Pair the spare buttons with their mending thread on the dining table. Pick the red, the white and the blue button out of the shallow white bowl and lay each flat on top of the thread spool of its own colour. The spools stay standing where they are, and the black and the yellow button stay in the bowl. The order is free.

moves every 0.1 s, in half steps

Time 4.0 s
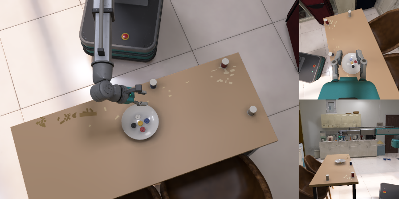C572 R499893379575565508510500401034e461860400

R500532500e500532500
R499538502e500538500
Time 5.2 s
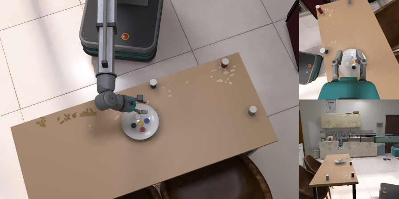C572 R499922379574567508510500401034e462888400

R500552500e502544501
R500552500e502544501
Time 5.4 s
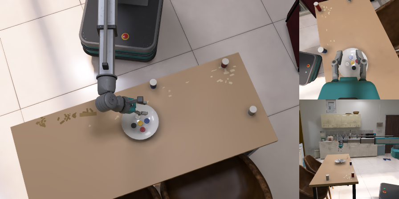C572 R499927379574567508510500401034e462893400

R500552500e502544501
R500552500e500544500
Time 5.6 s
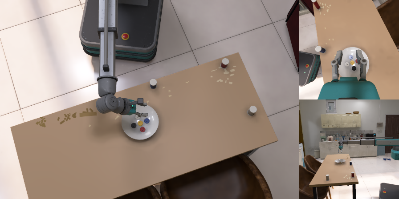C572 R499932379574567508510500401034e462898400

R500550500e500544500
R500550500e500544500
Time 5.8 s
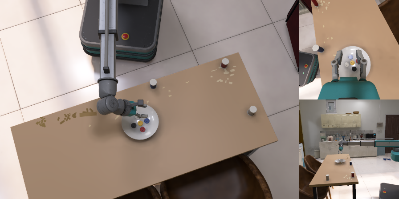C572 R499937379574567508510500401034e462903400

R500550500e500544500
R500552500e502544501
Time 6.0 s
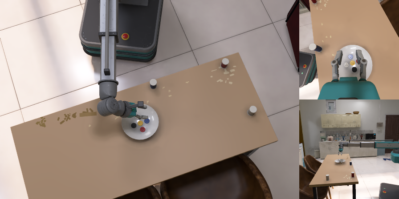C572 R499942379574567508510500401034e462908400

R500550500e500544500
R500552500e500544500
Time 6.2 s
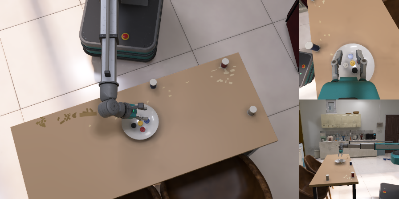C572 R499947379574567508510500401034e462913400

R499550502e500544500
R500552500e502544501
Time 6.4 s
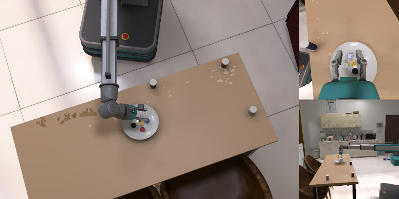C572 R499952379574567508510500401034e462918400

R500552500e500544500
R500552500e500544500
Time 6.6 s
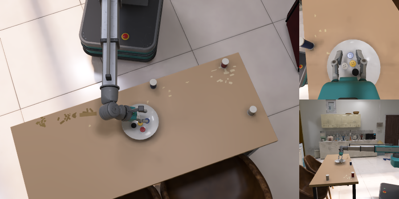C572 R499957379574567508510500401034e462923400

R499550502e500544500
R500546500e498544499
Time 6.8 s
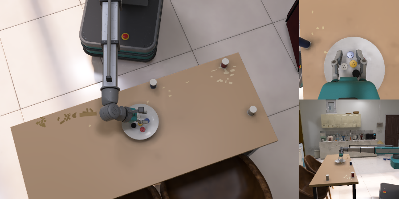C572 R499962379574566508510500401034e462928400

R500540500e496544499
R500530500e496536499
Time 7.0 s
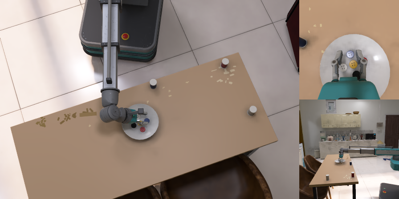C572 R499966379575565508510500401034e461933400

R500520500e498522499
R500508500
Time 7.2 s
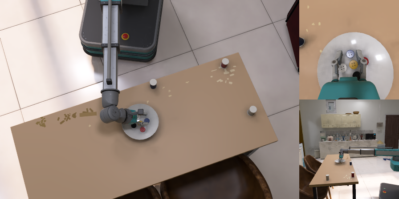C572 R499967379576565508510500401034e461936400

hold
hold
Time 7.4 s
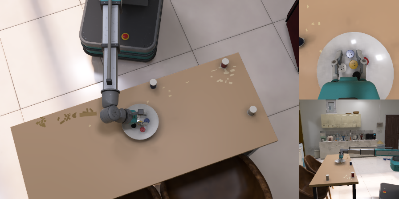C572 R499968379575565508510500401034e461936400

R502504499499500502500
R503508497501500504500
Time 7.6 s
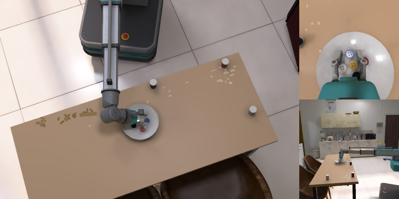C572 R500968378575566508510500401034e461936400

R505512497500500508500
R505514497499500512500
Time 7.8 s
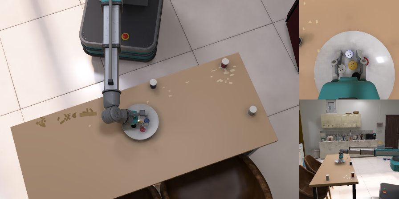C572 R500969378573568508510500401034e463936399

R505512497499500512500
R502510499499500510500
